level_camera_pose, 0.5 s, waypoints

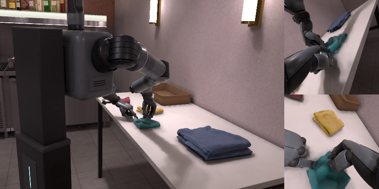R 43 525 1500, -19 95 -24, 60 31 74, 2, tips 17 39 123, 24 57 124, 6 57 124, -13 53 121. L -63 567 1526, 24 97 -6, -93 25 26, 0, tips 35 -78 95, 30 -111 121, 6 -40 65, -13 -37 59. Base. Camera 1367, 1 25 97, 100 -4 0
R511631625481595476560531574002t500500500i500500500m500500500r500500500 L484642632524597494407525526000t500500500i500500500m500500500r500500500 B500500500

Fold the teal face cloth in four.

R513632627480595476561531573000t501504499i500495499m500499500r500499500 L484643632523597494406524526000t500500499i500504502
